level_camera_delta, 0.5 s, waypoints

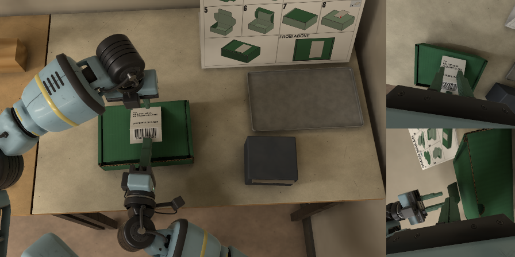R -120 863 265, 6 11 99, -1 99 -11, 0. L -141 830 355, 1 100 0, 100 -1 8, 30. Base. Camera 978, -1 94 33, 100 1 0

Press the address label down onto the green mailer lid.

R492502499500500500499 L501500500 B500500500
